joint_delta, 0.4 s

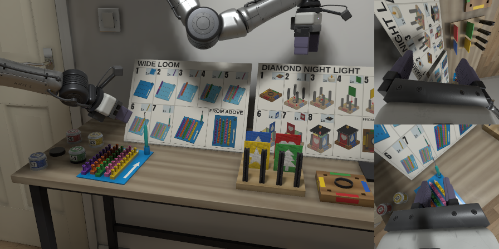R joints -45 16 -38 113 19 -23 134, 64 16 960, 37 70 -61, 88 -47 0, 30. L joints 34 -13 25 89 -21 -114 140, 555 277 1130, 4 -8 -100, -27 -96 6, 94. Torso joints 706. Base. Camera 552 -832 1300, -30 88 -36, 95 32 -1

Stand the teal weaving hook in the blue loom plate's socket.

R464475528541457440504500 L499500500500500500500500
